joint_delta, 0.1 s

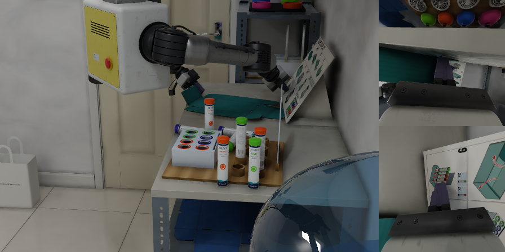R joints 78 -1 -104 49 40 -44 9, 754 41 920, 76 8 -65, 63 -36 69, 0. L joints 9 51 -19 109 84 -53 137, 476 278 887, 39 -68 -62, 87 50 0, 0. Torso joints 359. Base. Camera -743 -1606 1528, 49 80 -34, 85 -53 0

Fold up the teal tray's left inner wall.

R497503498486501508493505 L496499499508493504507500 B500500500
